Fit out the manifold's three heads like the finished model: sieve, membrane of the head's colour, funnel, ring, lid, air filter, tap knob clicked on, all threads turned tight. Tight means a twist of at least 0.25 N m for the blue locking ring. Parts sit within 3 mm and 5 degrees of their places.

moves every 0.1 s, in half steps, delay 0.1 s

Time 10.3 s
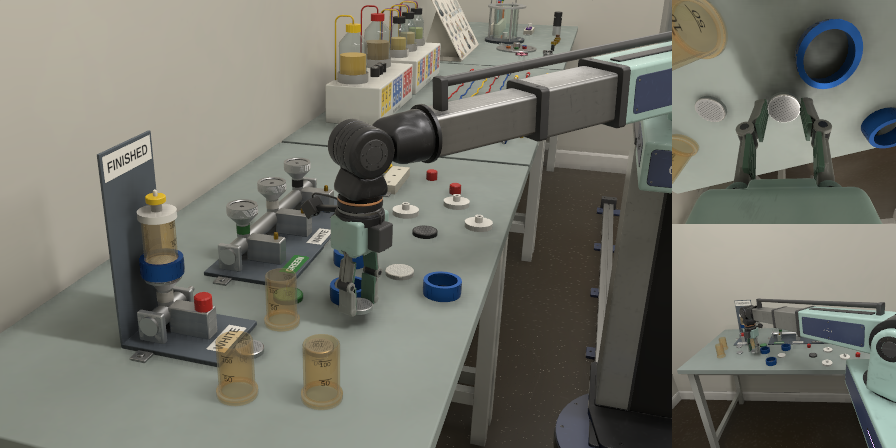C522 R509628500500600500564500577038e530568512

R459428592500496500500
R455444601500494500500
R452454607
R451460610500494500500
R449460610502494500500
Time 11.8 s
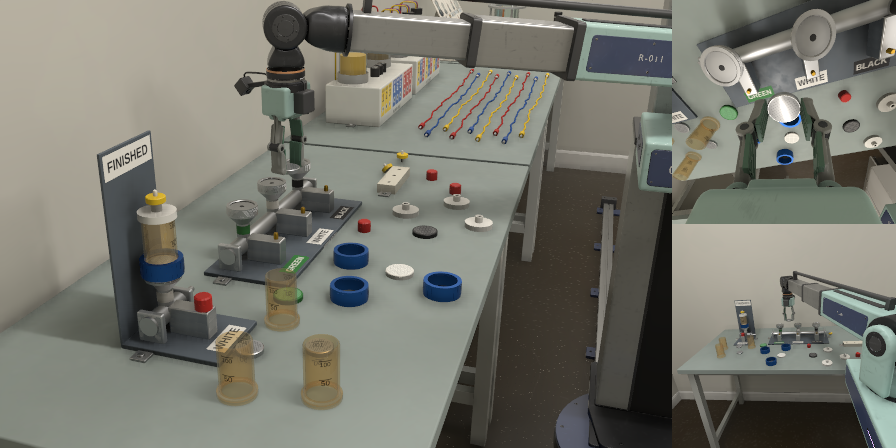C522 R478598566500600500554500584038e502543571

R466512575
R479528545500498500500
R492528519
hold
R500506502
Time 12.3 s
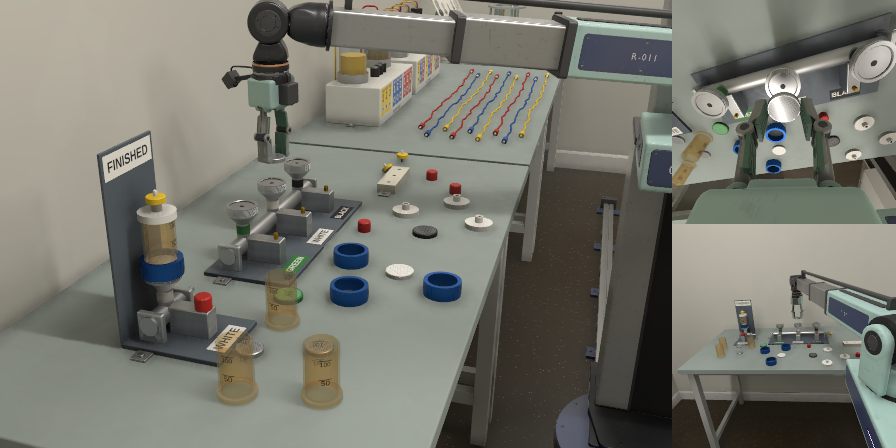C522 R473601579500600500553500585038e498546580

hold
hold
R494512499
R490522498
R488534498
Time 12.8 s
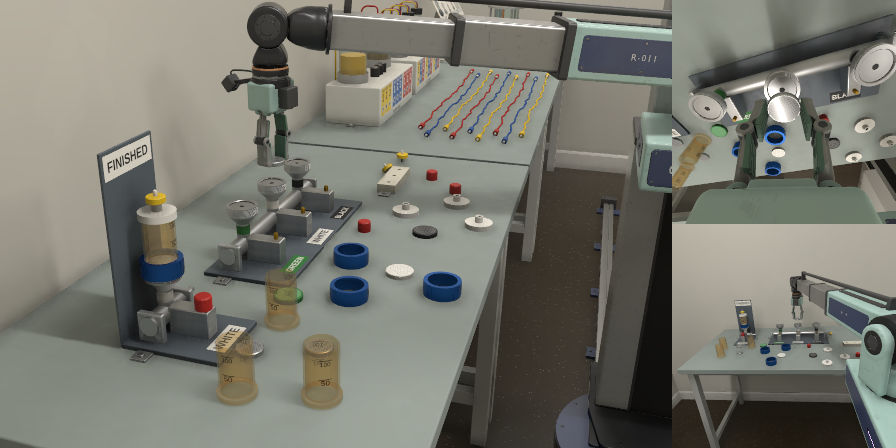C522 R472603579500600500553500585038e497548580

R492534498
R498526500
hold
hold
hold
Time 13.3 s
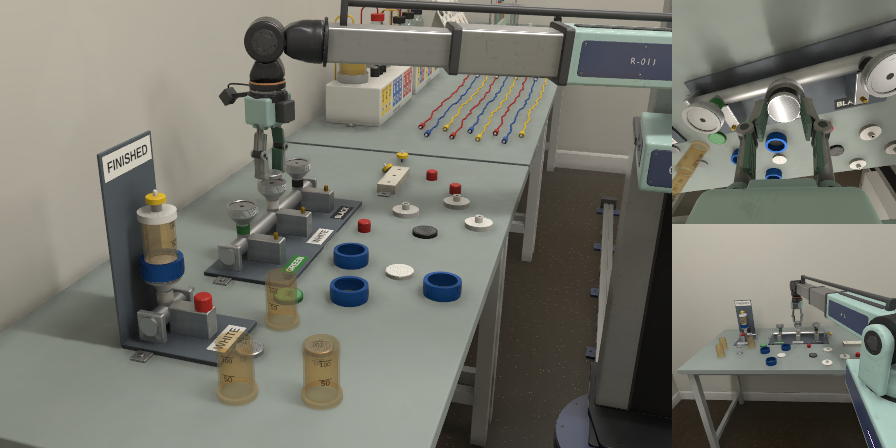C522 R471608578500600500553500585038e496552579

R500506500
R500510500
R500514500
R500514500
R500512500
R500510500
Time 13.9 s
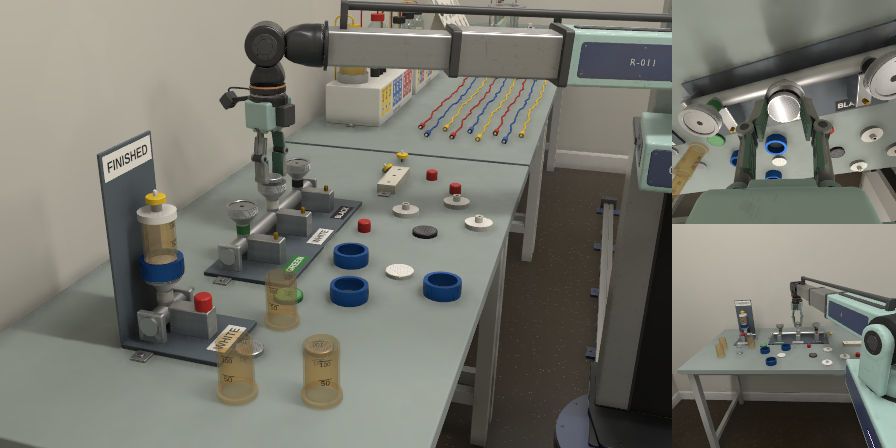C522 R471610578500600500553500585038e496554579

hold
hold
hold
R498502498500500500513
hold
hold
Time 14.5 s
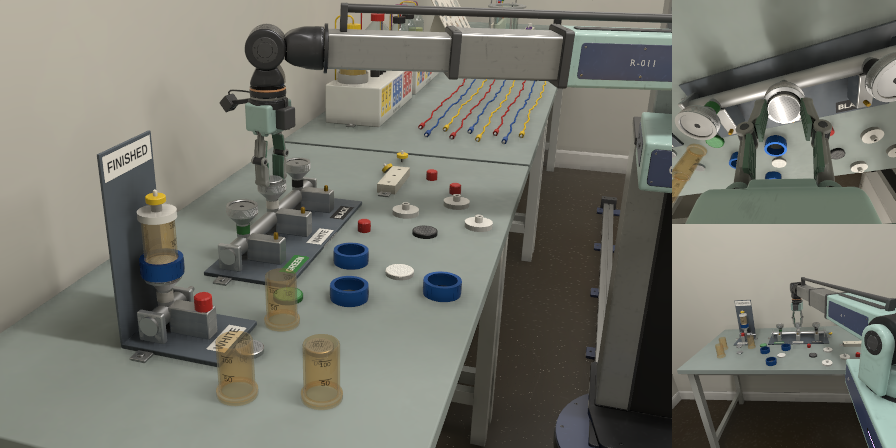C522 R471611579500600500553500585040e496555579

R500500500
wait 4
R500500502
hold
hold
R501478494
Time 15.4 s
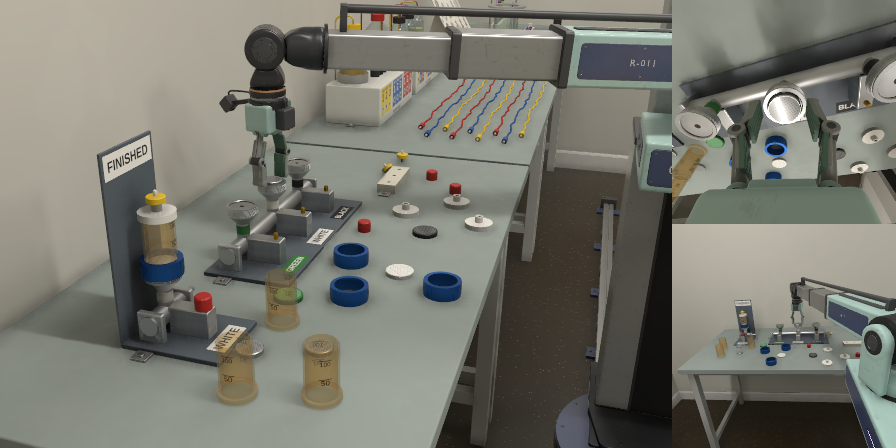C522 R471611579500600500553500585052e496555579

R500458480500498500508
R501446443
R499452404500496500500
R500468369500494500500
R498478351500494500500
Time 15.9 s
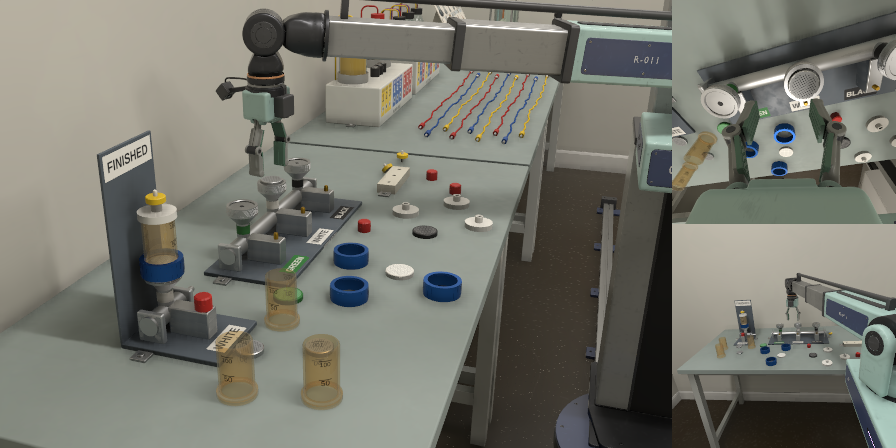C522 R471602565500600500551500586060e496547568

R499486343500492500500
R498488340500492500500
R500490339500490500500
R500490339500490500500
R500492339500490500500
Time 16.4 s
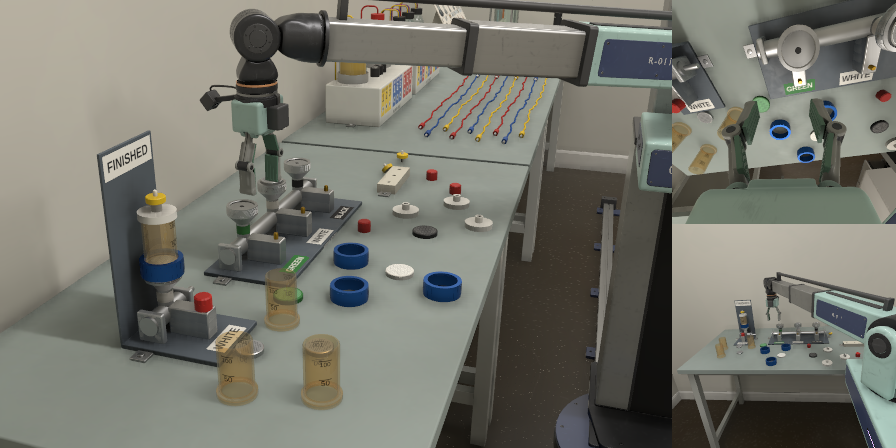C522 R471599531500600501546499589060e495545537

R498492338498490500500
R498490340498490500500
R498492340498490500500
R500504341500490500500
R501524345500492500500
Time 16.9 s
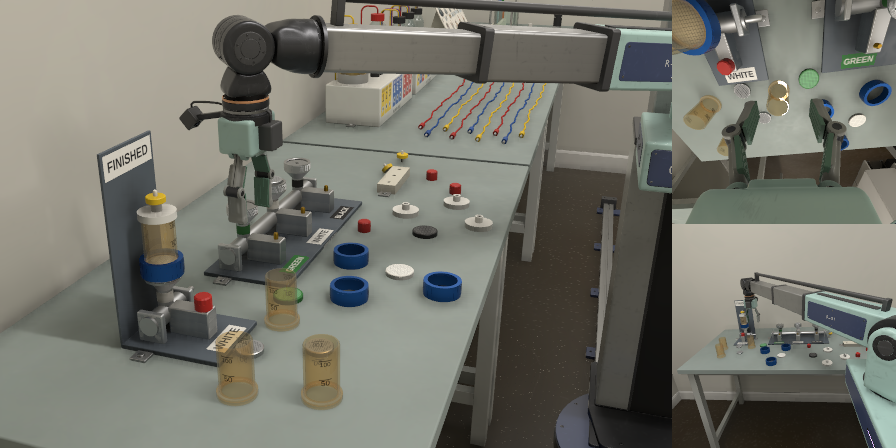C522 R471598497500600500539499592060e493543507

R500560367500492500500
R499594394498492502500
R499620433498492502500
R499630463
R501614486500496500500
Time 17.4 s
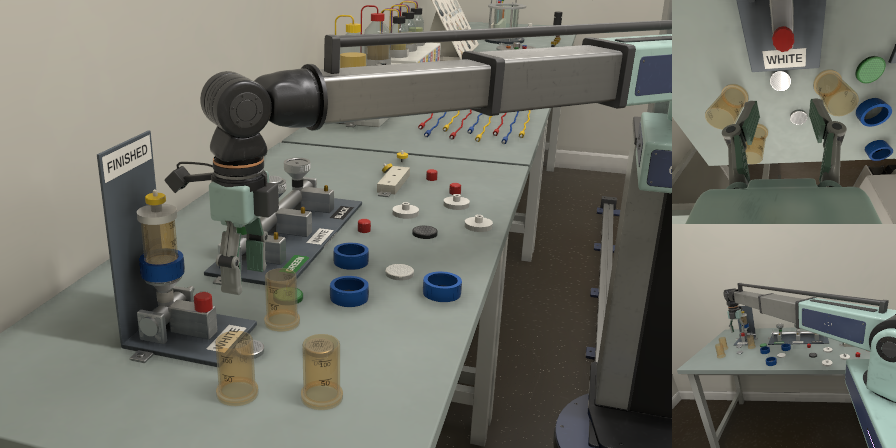C522 R471617476500600500534500594060e493560488

R501588496
R500552500500498500500
hold
hold
hold
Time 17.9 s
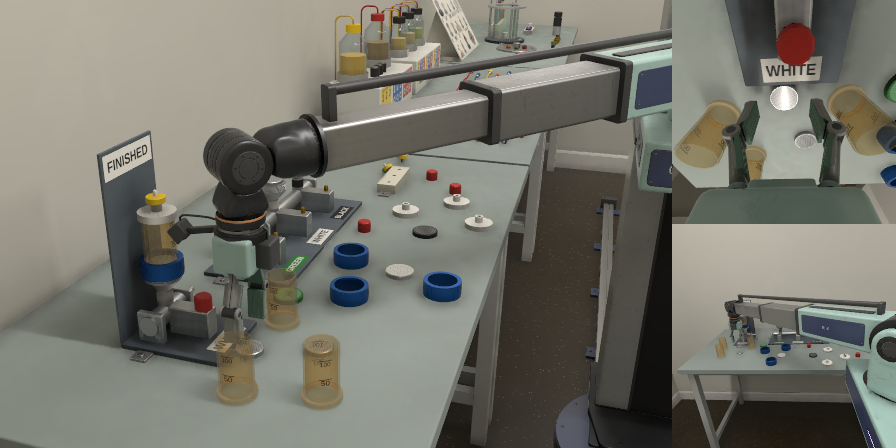C522 R471628476500600500533500595060e493571488

hold
R502516498
R502534498
R504542499
R502538498
R502524500
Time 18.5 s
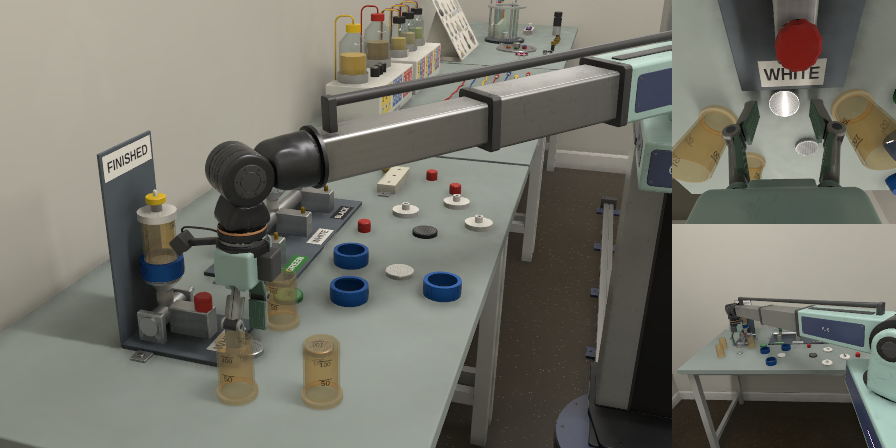C522 R471634476500600500533500595060e493576487

hold
R500504500
R500500500500500500475
hold
R500500500
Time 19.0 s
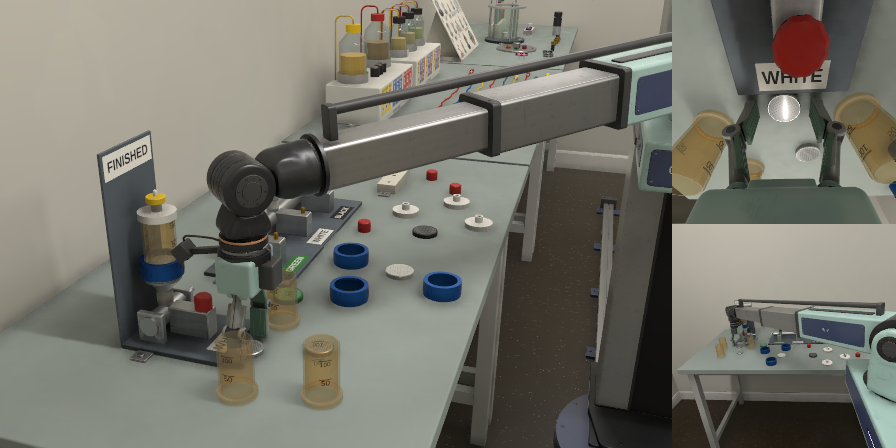C522 R471636476500600500533500595052e493577487

hold
hold
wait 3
R500476500
R500448502
R498412508
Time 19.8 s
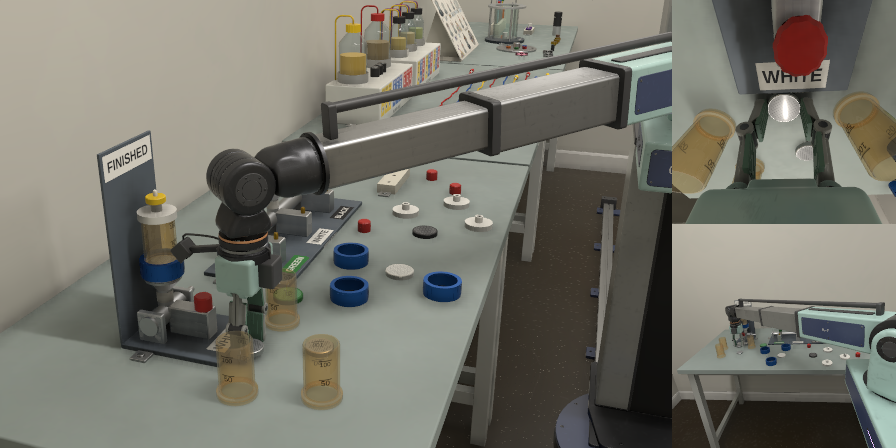C522 R471632476500600500533500595039e493574487

R498394518
R494388538
R492394560
R489412585
R485434603
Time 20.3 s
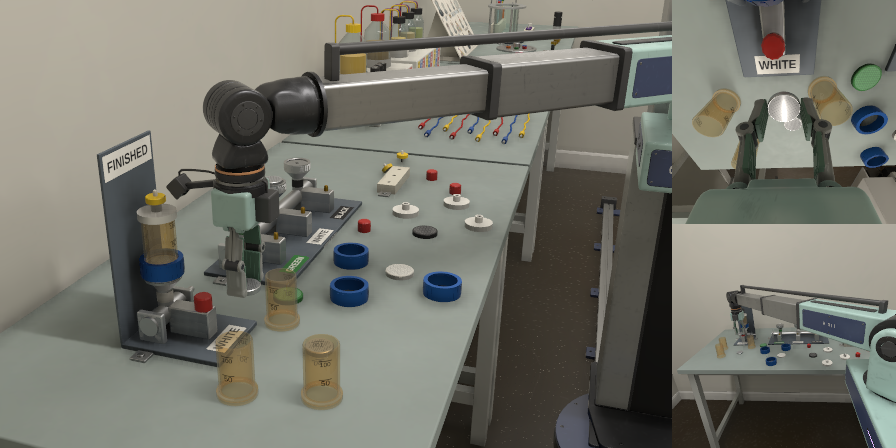C522 R470611485500600500533500595039e492555496

R484456617
R483472623
R482480627
R484484627
R482486627500500500500
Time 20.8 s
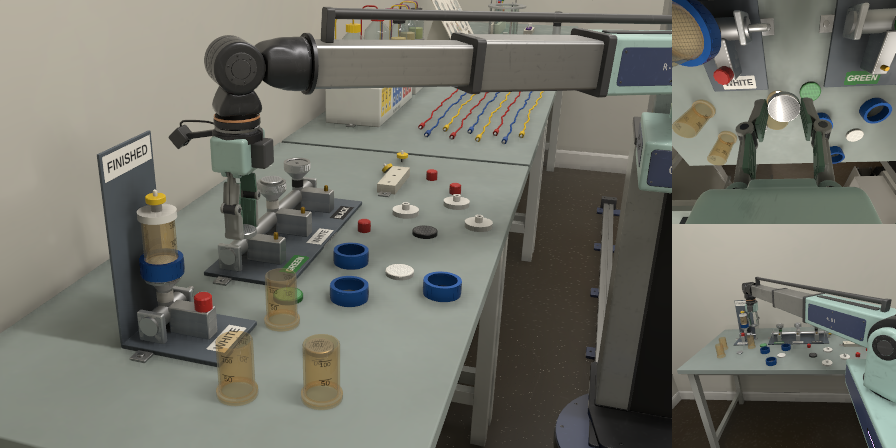C522 R466604511500600500532500595039e490549519

R482486627
R482486627
R482488627
R483496623
R485508615
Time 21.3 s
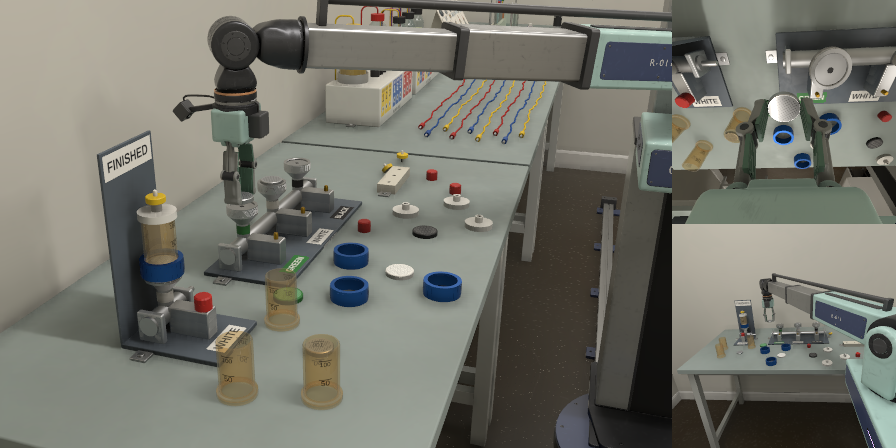C522 R463601537500600500532501595039e487546543

R489528585
R494540552
R498534522
hold
hold
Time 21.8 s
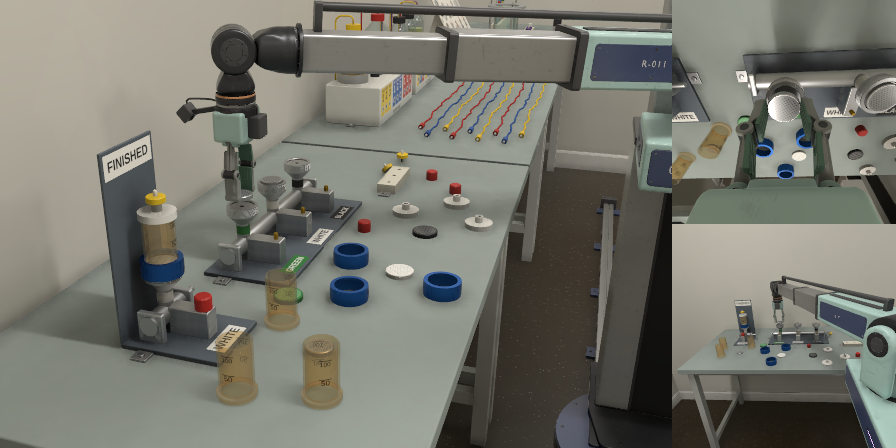C522 R461607549500600500532500595039e486552553

R500500502
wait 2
R500506500
R500512498
R500516498
R500516500
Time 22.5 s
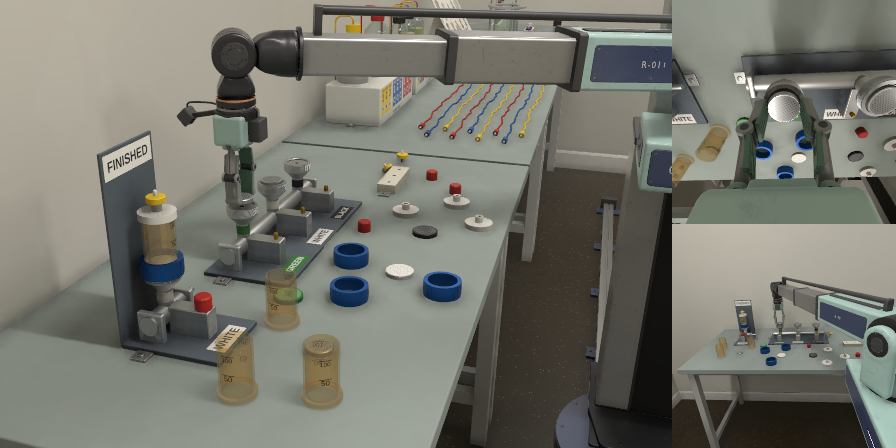C522 R461609549500600500532500595039e486553553

R500512500
R500510500
hold
hold
hold
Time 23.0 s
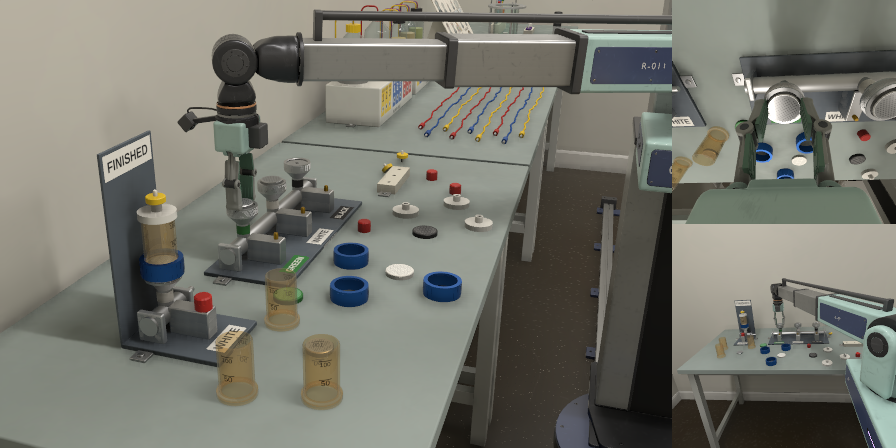C522 R461610549500600500533500595039e486555553

R498502500500500500513
hold
R498500500
hold
hold
hold
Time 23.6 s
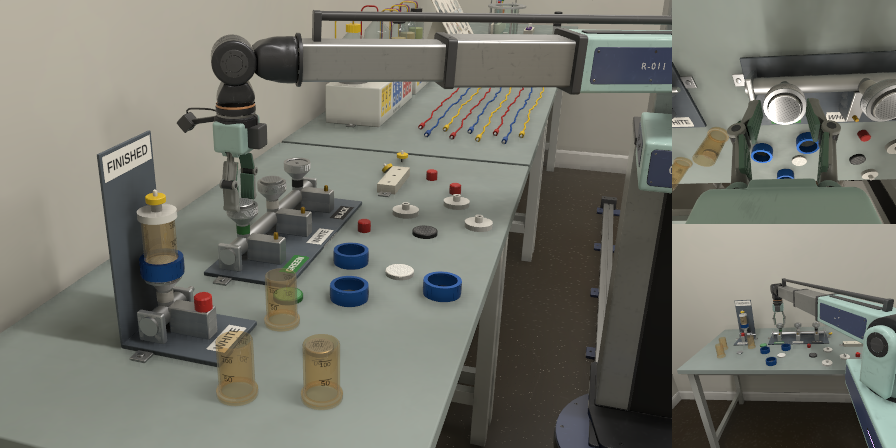C522 R461610549500600500533500595052e486555553

hold
R506478493
R510460480500500500508
R528456444
R543470407
R558492373
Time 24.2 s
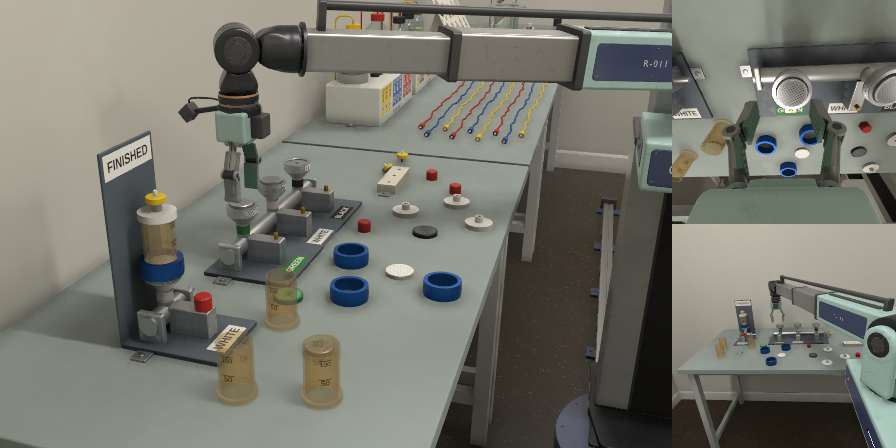C522 R465604541500600500532500595060e489549546

R566506356
R569516351
R572518347
R572518347
R572520347
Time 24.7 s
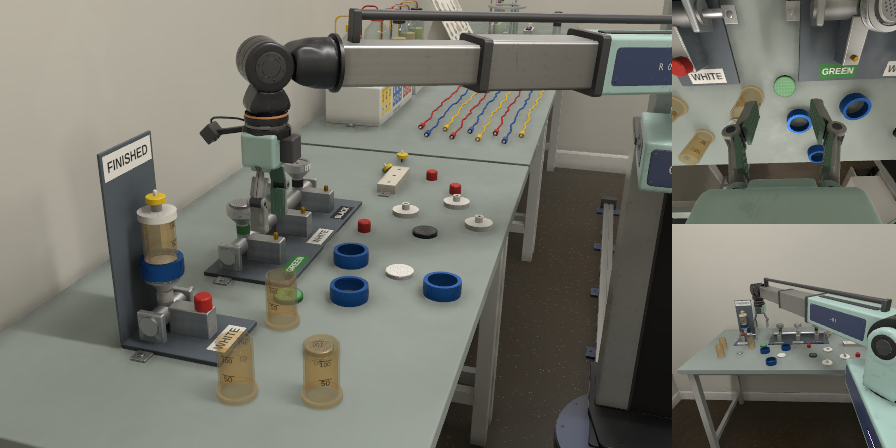C522 R479607510500600500533500595060e503551519

R571528349
R568540355
R560566373
R547590397
R532596435
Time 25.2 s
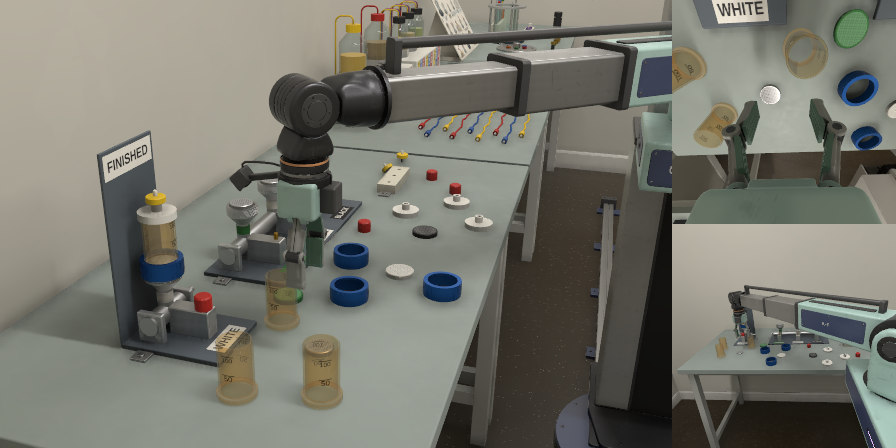C522 R493618481500600501533500595060e515561493

R515580464
R507550487
hold
hold
R500500500
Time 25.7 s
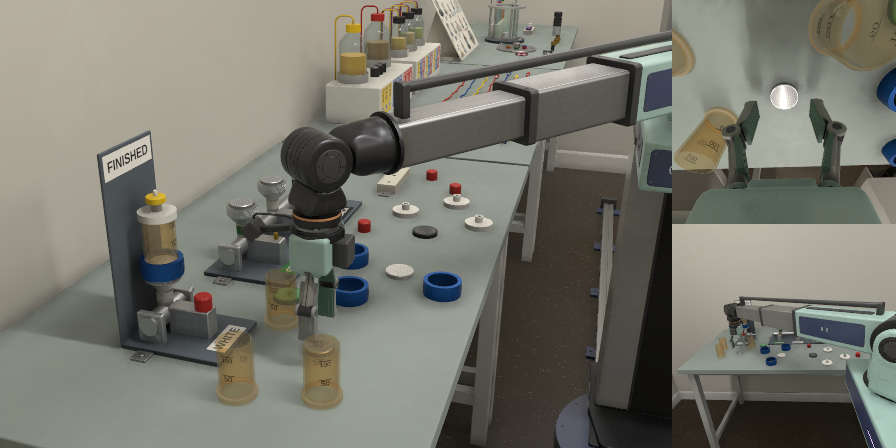C522 R495628477500600500533500595060e516570489

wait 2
R500518500
R500534500
R502544500
R502538500
R502524500
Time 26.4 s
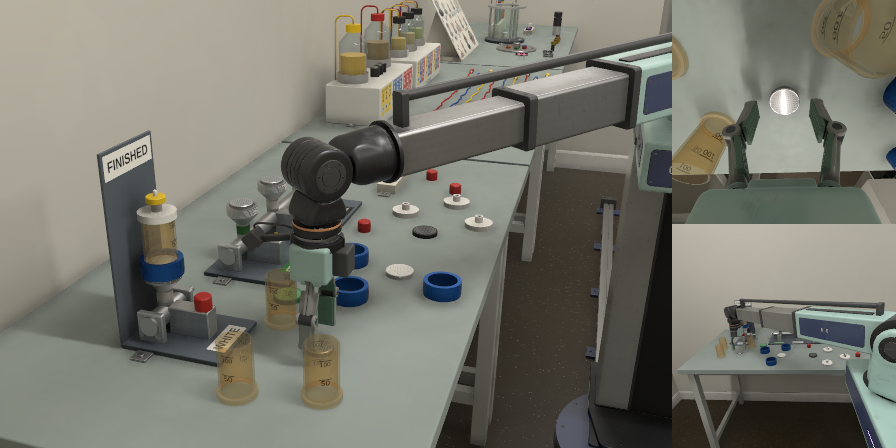C522 R495633477500600500533500595060e517576490

R500512500
hold
R500500500500500500474
R500500500
hold
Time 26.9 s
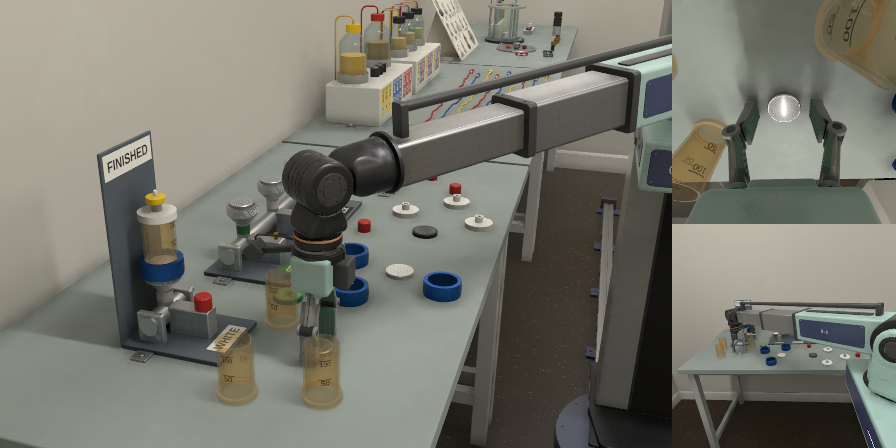C522 R495636477500600500533500595059e517577490

hold
hold
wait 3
R501478504
R503454515
R509436545
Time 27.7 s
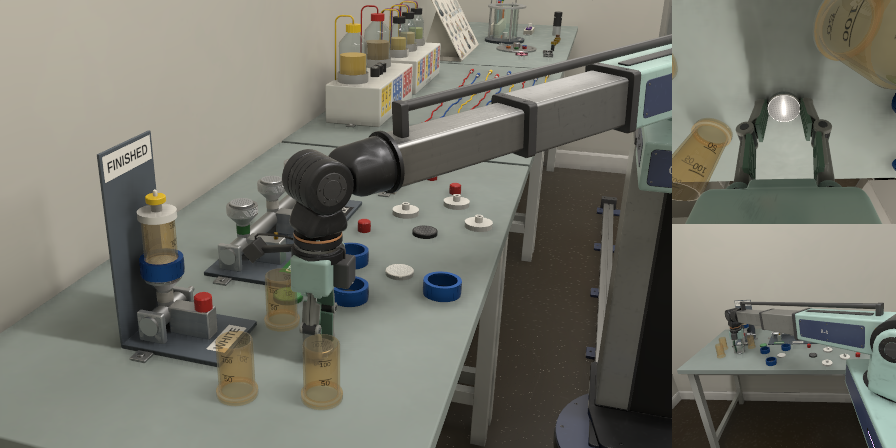C522 R495634477500600500533500595038e517574490

R515436578
R519450606
R520460620
R519470626
R513474629
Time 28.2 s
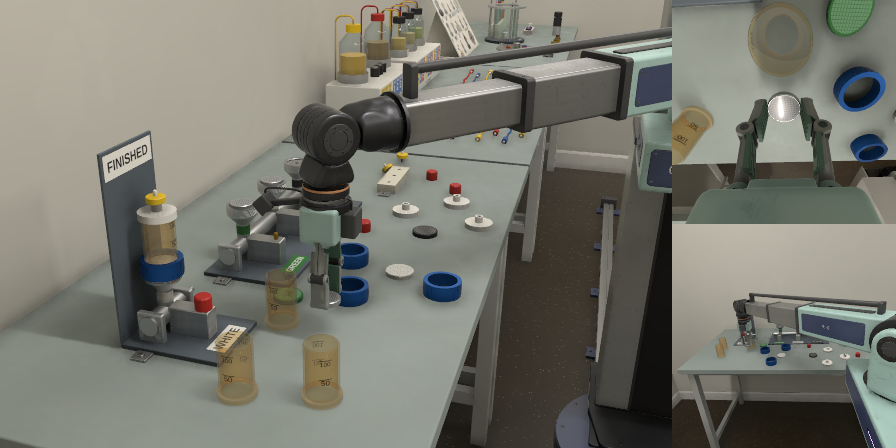C522 R498623495500600500532500595038e521565509

R504474629
R496474630
R490474629
R484474629
R480474629
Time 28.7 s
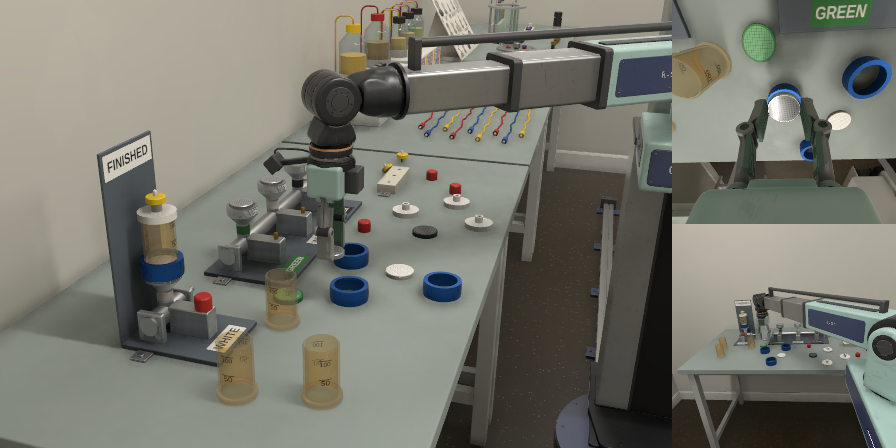C522 R499617523500600500532500595038e522560534

R476472628
R474472627
R474472627
R474474627
R474474627
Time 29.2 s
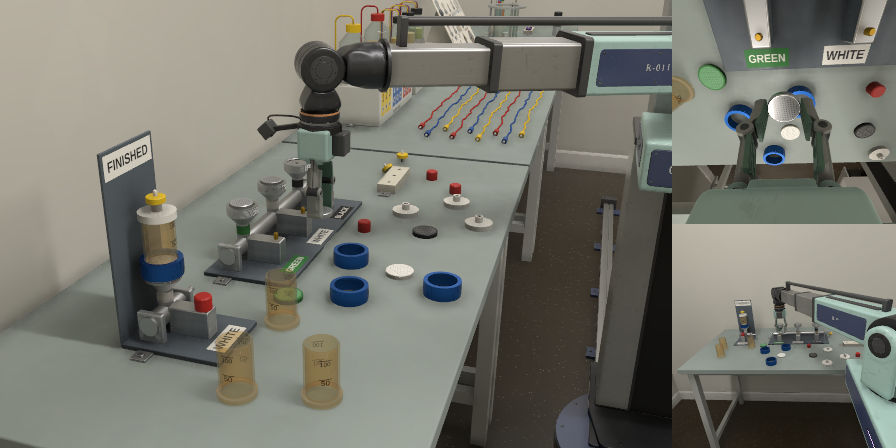C522 R493611550500600500532500595038e517555557

R474474627
R474472627
R474472627
R474474627
R474474627
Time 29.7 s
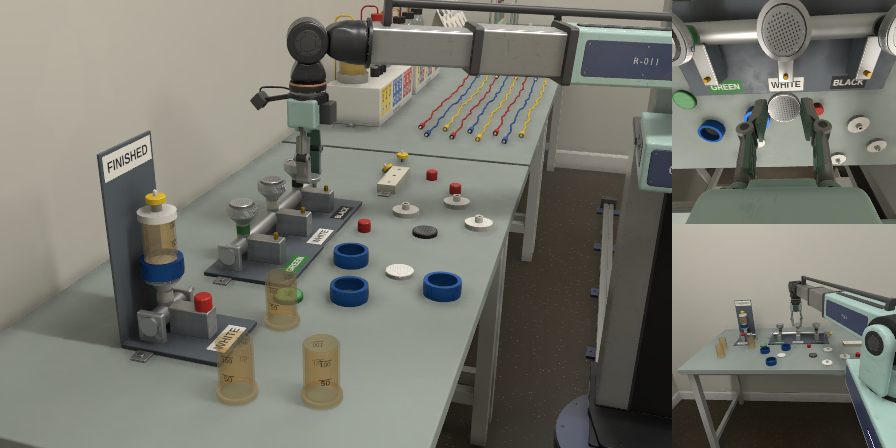C522 R488606577500600500532500595038e512550581

R474476627
R475484623
R477498616
R482518586
R489534555
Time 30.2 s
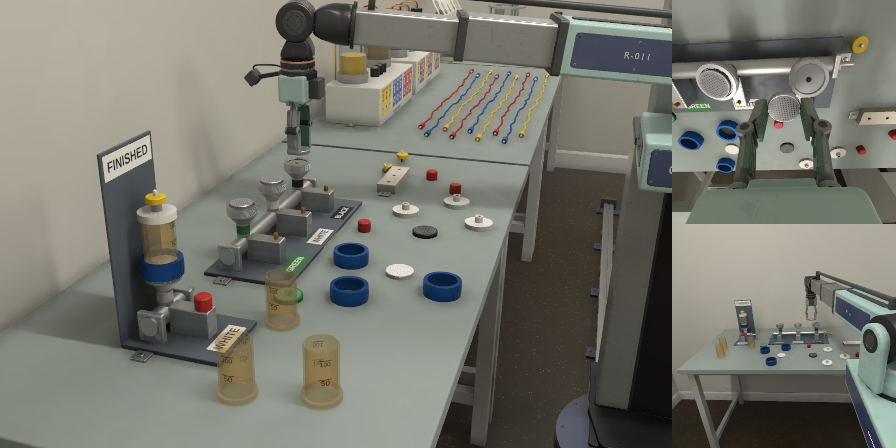C522 R482603603500600500532500595038e507548603

R495532525
hold
hold
hold
hold
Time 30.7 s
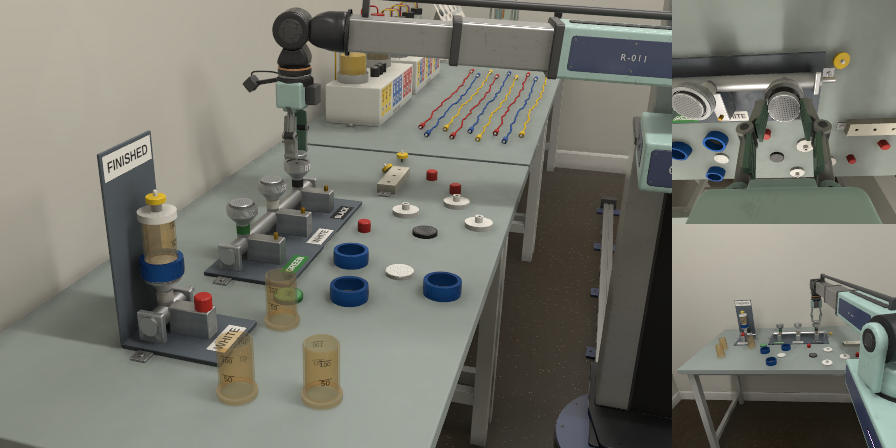C522 R481607608500600500532500595038e506552605

R500506500
R500512498
R498516500
R498516500
R500512500
R500508500
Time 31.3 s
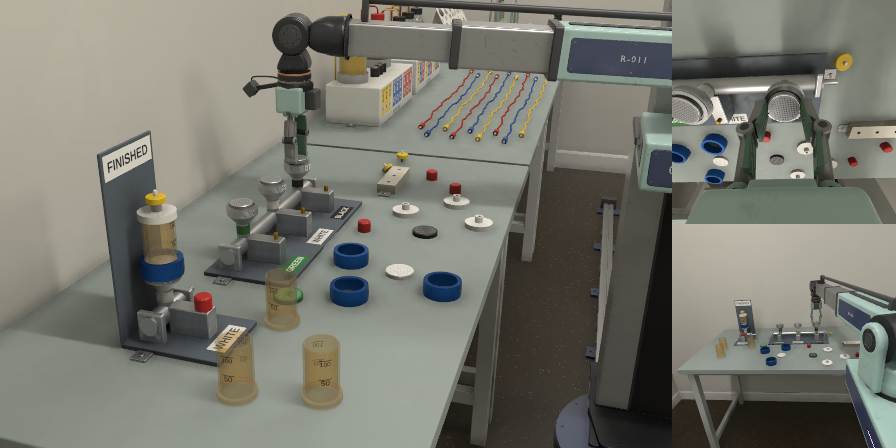C522 R481610608500600500533500595038e506554605

hold
hold
R500502500
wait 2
R500502500500500500513
R500500500
hold
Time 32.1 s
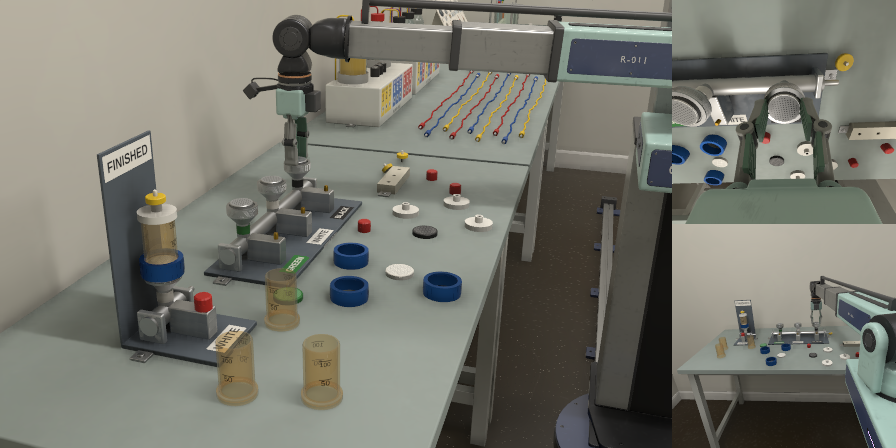C522 R481611608500600500533500595043e506555605

hold
hold
hold
R507480497
R518464491500500500515
R550466475
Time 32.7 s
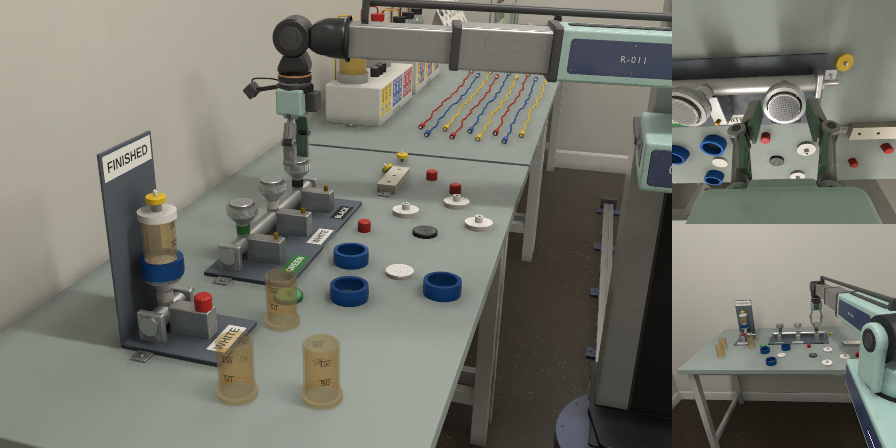C522 R482609608500600500533500595052e507553605

R584486460
R617514446
R635534438
R644544435
R644548433
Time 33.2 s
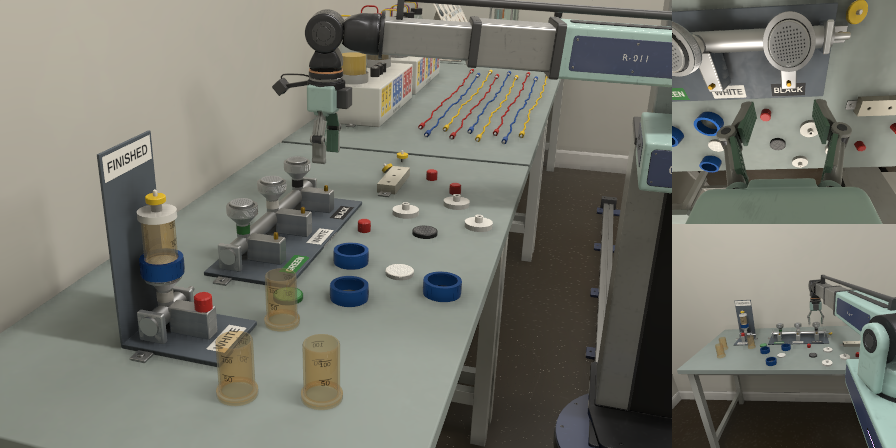C522 R502609598500600500533500595067e530555595

R644546433
R642548433
R637552436
R626558442
R594560458
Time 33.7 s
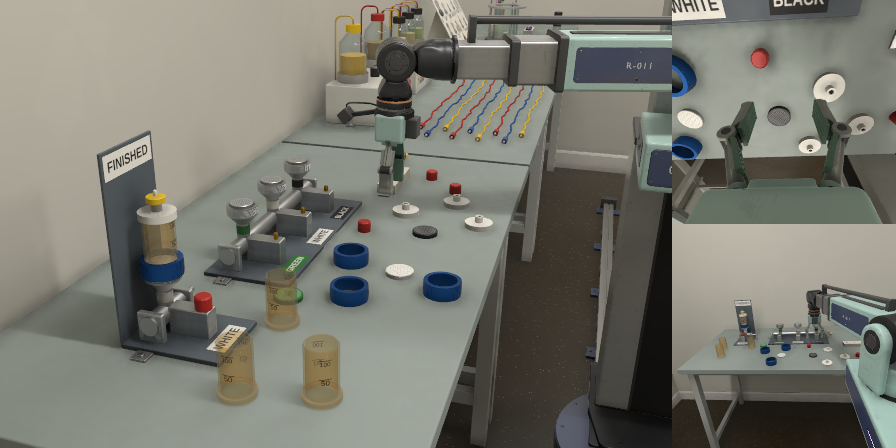C522 R532620584499600500532500595067e560564583

R560556474
R529538488
hold
R502506498
hold
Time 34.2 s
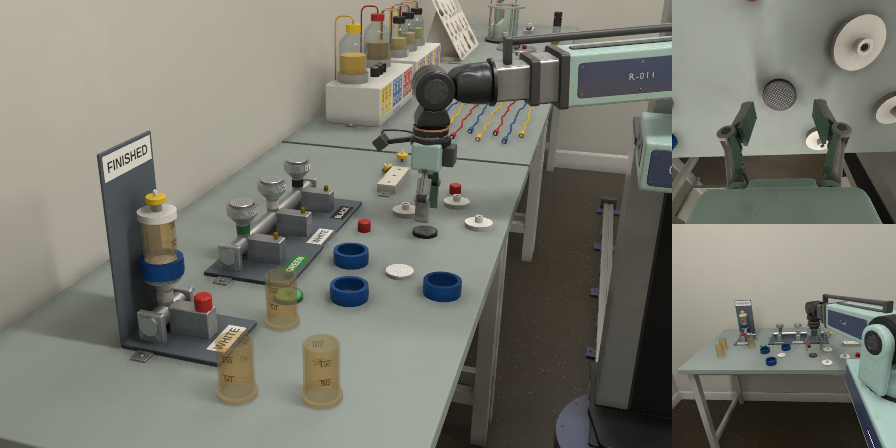C522 R543629580500600500533500595067e568570581

hold
hold
R497516495
R496534491
R494542491
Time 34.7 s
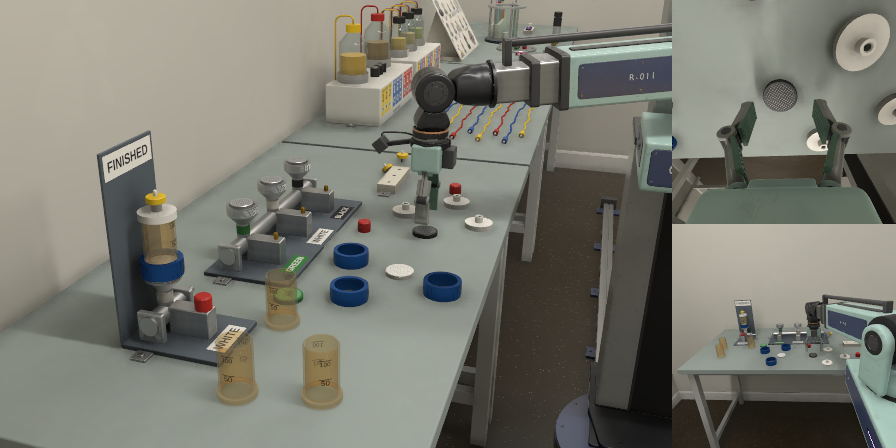C522 R542631579500600500533500595067e567572580

R495538493
R498522498
R500512498
R500504500
hold
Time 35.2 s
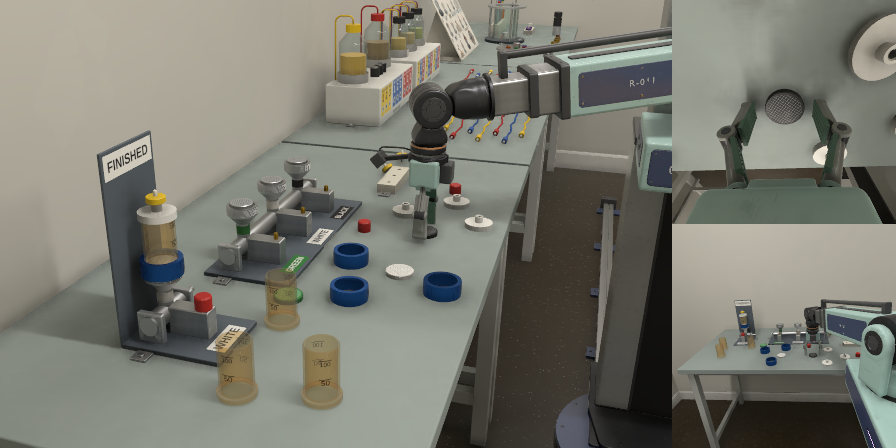C522 R542636578500600500533500595067e567576580

R500500500500500500476
hold
hold
hold
hold
hold
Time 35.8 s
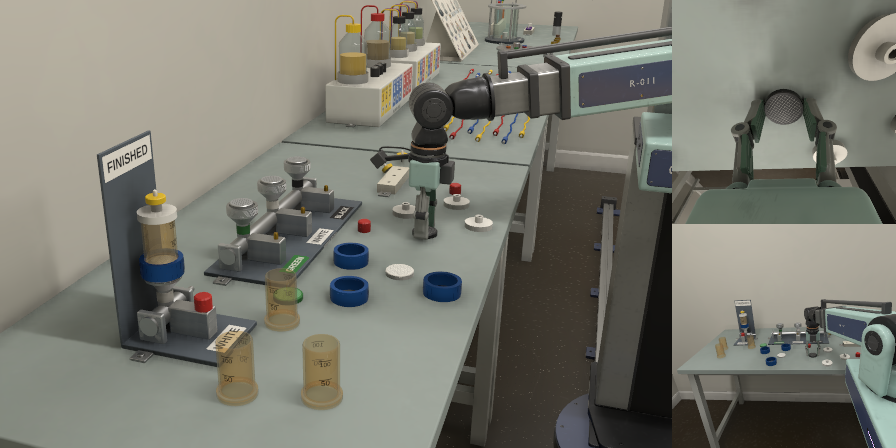C522 R542636578500600500533500595046e567576580

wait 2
R498476502
R493452503
R475426513
R452414523
R427418536
R412428543
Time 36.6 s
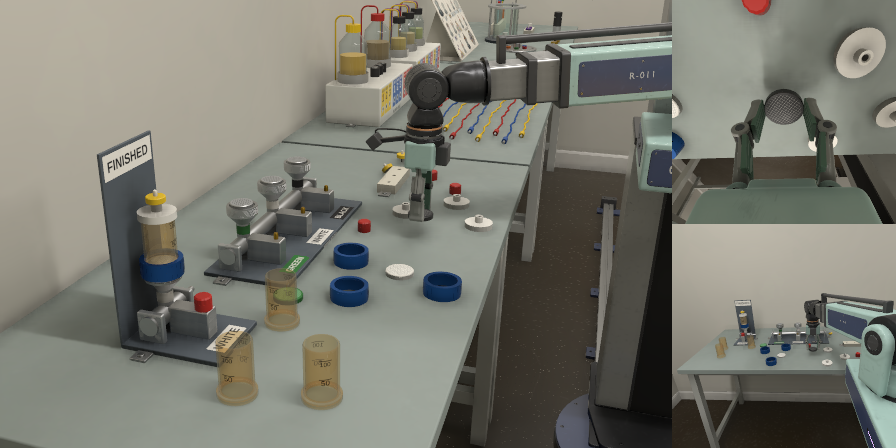C522 R537624581500600500532500595046e561565582

R400442549
R396450552
R393456554
R393458554
R391460553
